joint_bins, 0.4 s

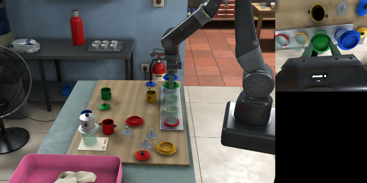R joints -1 25 107 0 48 -14, 431 -58 112, 0 0 -100, 25 -97 0, 57. Torso joints 485. Base. Camera 151 1195 748, 30 -83 -47, -95 -33 -2

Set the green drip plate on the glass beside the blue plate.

128 130 128 128 127 128 167 128 128 128 128
